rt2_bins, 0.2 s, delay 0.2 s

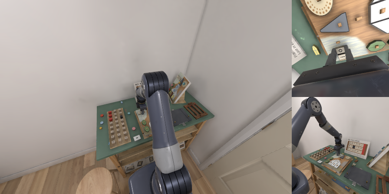R 562 -42 41, 0 0 -100, -100 0 0, 27. Base. Camera 21 124 701, 71 -26 -65, -35 -94 0

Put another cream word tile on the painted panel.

0 128 128 128 128 128 128 157 128 128 128
